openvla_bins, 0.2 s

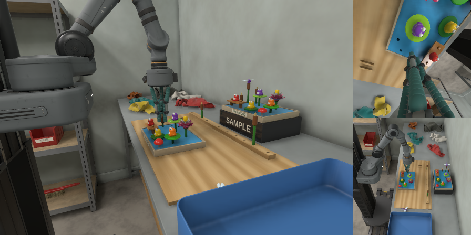R -58 5 807, 4 97 25, -1 25 -97, 13. Base. Camera 279, -5 -96 -26

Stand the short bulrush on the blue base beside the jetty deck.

128 130 128 128 128 128 16 128 128 128
